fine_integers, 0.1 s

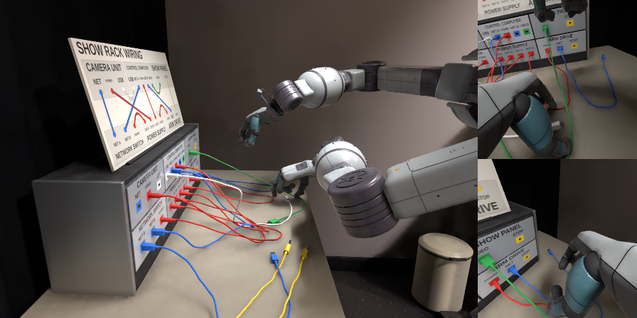R 782 -445 1002, 44 17 -88, 36 -93 0, 21, tips 24 29 133, 25 87 135, 9 54 92. L 617 -397 826, 21 -34 -92, -96 -23 -14, 43, tips 24 -15 153, 21 -103 154, 8 -54 93. Base. Camera 691 763 1275, 9 -96 -26, -100 -9 -1
78230,-44467,100171,-29101,-5399,-7324,2134,2401,2882,13316,2501,8714,13543,886,5397,9230,61745,-39701,82598,22870,-18612,5850,4329,2394,-1480,15315,2099,-10297,15358,828,-5400,9273,0,0,0

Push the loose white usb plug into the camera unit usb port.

78255,-44491,100167,-29104,-5395,-7325,2144,2436,2851,13313,2515,8657,13548,887,5438,9195,60438,-38471,81618,22784,-18556,5543,3173,2266,-2742,15151,2296,-8884,15331,828,-5400,9023,-4,1,-2
